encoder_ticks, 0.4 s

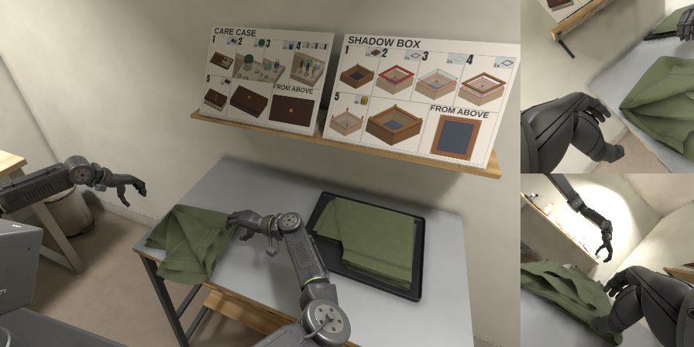R joints 65 39 -69 71 142 -56 -80, 586 -85 78, 6 60 -80, 11 79 60, 42, tips 13 12 104, 18 67 105, 3 67 105, -11 67 102, -23 69 92. L joints 97 63 -95 94 93 -50 13, 589 274 131, -1 -16 -99, -94 35 -5, 48, tips 12 -9 104, 18 -69 105, 3 -70 105, -10 -70 102, -23 -72 92. Torso joints 620. Base. Camera 17 -374 782, 75 26 -60, 30 -95 -3
2791,2494,1260,2854,3669,1416,1133,42,13,12,104,18,67,105,3,67,105,-11,67,102,-23,69,92,3150,2762,962,3113,3107,1483,2198,48,12,-9,104,18,-69,105,3,-70,105,-10,-70,102,-23,-72,92,620,0,0,2048

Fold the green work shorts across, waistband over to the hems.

2788,2447,1279,2773,3673,1354,1082,42,13,12,104,18,66,105,3,67,105,-11,68,102,-23,69,92,3147,2752,966,3087,3120,1478,2172,48,12,-9,104,18,-69,105,3,-69,105,-10,-70,102,-23,-72,92,620,0,0,2048
